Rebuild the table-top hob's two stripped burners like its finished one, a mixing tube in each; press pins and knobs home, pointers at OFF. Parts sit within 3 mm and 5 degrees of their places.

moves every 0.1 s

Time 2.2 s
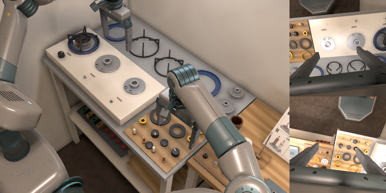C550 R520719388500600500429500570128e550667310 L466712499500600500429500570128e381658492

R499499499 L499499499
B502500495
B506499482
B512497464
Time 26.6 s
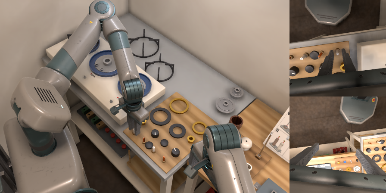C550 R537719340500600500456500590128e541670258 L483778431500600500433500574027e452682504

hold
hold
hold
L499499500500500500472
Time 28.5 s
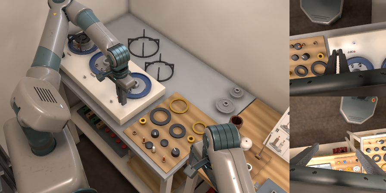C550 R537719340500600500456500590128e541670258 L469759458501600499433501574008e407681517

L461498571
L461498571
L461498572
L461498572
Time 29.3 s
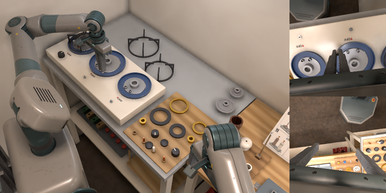C550 R537719340500600500456500590128e541670258 L443758507501600499433502574008e360709512

L471504553
Re501501501 L479509537e489513494
L489508520
hold
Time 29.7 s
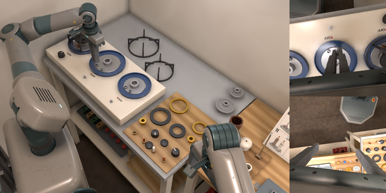C550 R537719340500600500456500590128e542671258 L435760522500600499433501574008e354714509

hold
hold
hold
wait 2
L500498498
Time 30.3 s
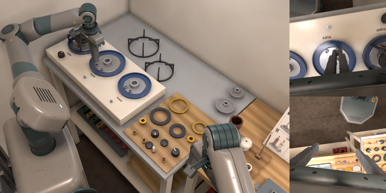C550 R537719340500600500456500590128e542671258 L435761523500600500433500574008e353714509

hold
hold
hold
L500501499
L500503499
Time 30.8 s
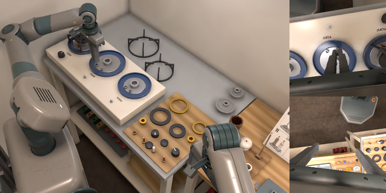C550 R537719340500600500456500590128e542671258 L435761522500600500433500574008e354714509

L500505499
L499504499500499500500
L499504499500494500500
L499504499500487500500
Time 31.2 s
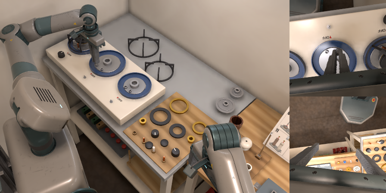C550 R537719340500600500456500590128e542671258 L435763522500600500430500571008e353714509

L500504499500482500500
L500504499500481500500
L500504499500487500500
L499503499500493500500
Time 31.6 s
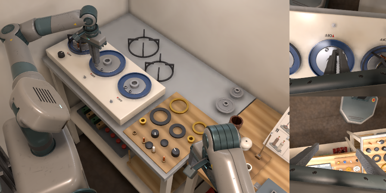C550 R537719340500600500456500590128e542671258 L435763522500600500418500557008e353714509

hold
hold
hold
L499512499
L499521499
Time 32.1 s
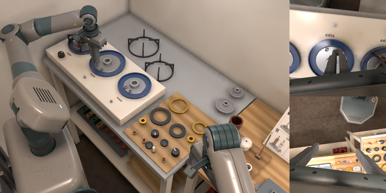C550 R537719340500600500456500590128e542671258 L435764522500600500417500556008e353714509

L499522499
L499519499
L499508499
L499499499
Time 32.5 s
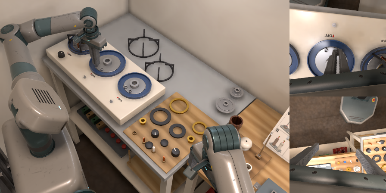C550 R537719340500600500456500590128e542671258 L435765522500600501417499556008e353714509

L499497499
hold
hold
hold
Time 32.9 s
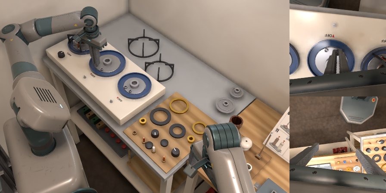C550 R537719341500600500456500590128e542671258 L435765522499600500417500556008e353714509

hold
hold
L500496499500500499512
hold
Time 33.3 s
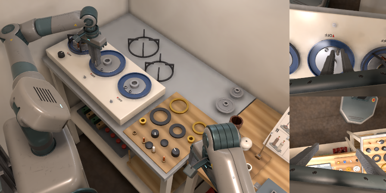C550 R537719340500600500456500590128e542671258 L435764523500600500417500556020e353714509

hold
hold
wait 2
L499486499
L501473496
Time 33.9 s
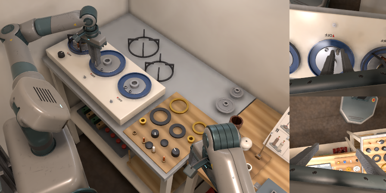C550 R537719340500600500456500590128e542671258 L435764523500600499417501556020e353714509

L509465483501501500500
L519467466501502500500
L530480448500503501500
L538495436500504501508
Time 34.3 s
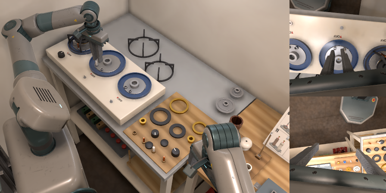C550 R537719340500600500456500590128e542671258 L440753514500600501418500557020e359709512

L542506428499505500500e545466514
L543510426499505500500e554462514
L542510425499504499500
L542511425499504500500
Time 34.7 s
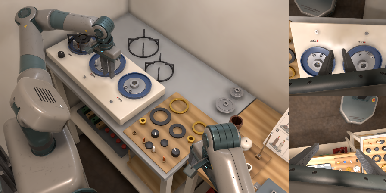C550 R537719340500600500456500590128e542671258 L455756489500600501421499562028e376697517

L543511424499505499500
L543511424499505499500e590460499
L543511424498505499500e595463491
L543512425498504500500e600467483
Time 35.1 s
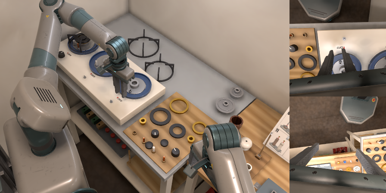C550 R537719340500600500456500590128e542670258 L470760464500600501425499566028e406683517

L544512425498504500500e602476476
L544512425499505499500e602481467
L544511425499505499500e599486460
L544511425499505499500e594491453
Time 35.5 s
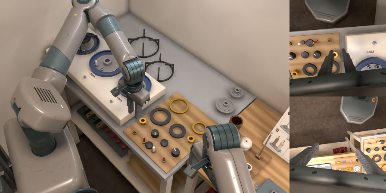C550 R537719340500600500456500590128e542670258 L485764439499600501428499570028e441674507

L543511426499504499500e587496449
L541511429499504499500e578501446
L535509440499504499500e561503453
L526507454e544505463
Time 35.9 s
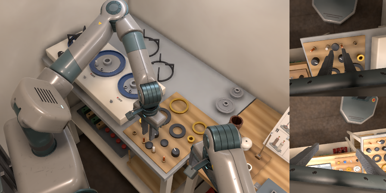C550 R537719340500600500456500590128e541670258 L499767415499600501432498573028e469673489

L516503472e524503480
hold
hold
hold
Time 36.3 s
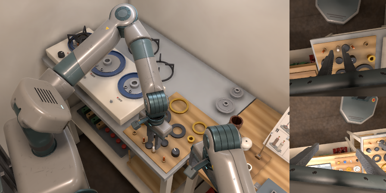C550 R537719340500600500456500590128e541670258 L503768408500600500433499574028e475673483

hold
L499500500
hold
hold
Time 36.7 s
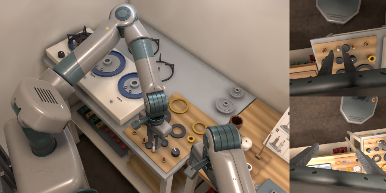C550 R537719340500600500456500590128e541670258 L503768408500600500433500574028e475673483

hold
hold
hold
L498500502
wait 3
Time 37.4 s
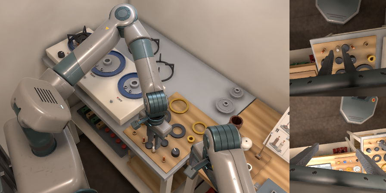C550 R537719340500600500456500590128e541670258 L503769408500600500433500574028e475674483

hold
L498509501
L498519501
L498526501
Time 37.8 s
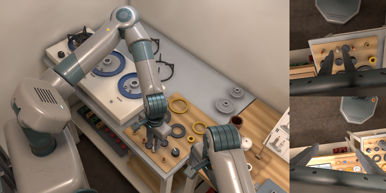C550 R537719340500600500456500590128e541670258 L503773409500600500433499574028e475675483

L499525500
L499517500
hold
L499502500
